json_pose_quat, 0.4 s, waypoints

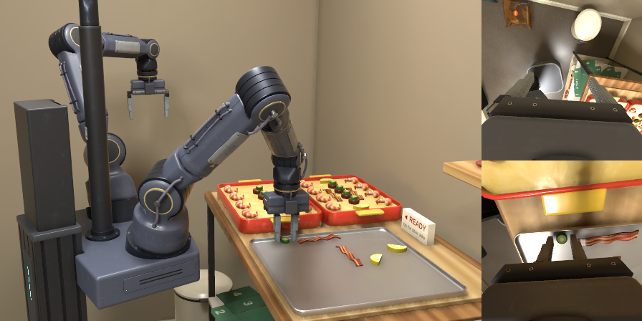R 378 -254 34, 0 0 -100, 94 -34 0, 33. L 311 432 265, 0 0 -100, 96 -27 0, 110. Base. Camera -488 -1331 601, 54 80 -25, 83 -56 0
{"right": {"position": [0.378, -0.254, 0.034], "rotation": [0.002, -0.819, -0.574, -0.002], "gripper": 0.033}, "left": {"position": [0.311, 0.432, 0.265], "rotation": [0.000, -0.796, -0.605, -0.001], "gripper": 0.110}, "base": [0.000, 0.000, 0.000]}

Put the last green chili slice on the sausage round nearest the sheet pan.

{"right": {"position": [0.378, -0.253, 0.031], "rotation": [0.001, -0.819, -0.574, -0.002], "gripper": 0.018}}
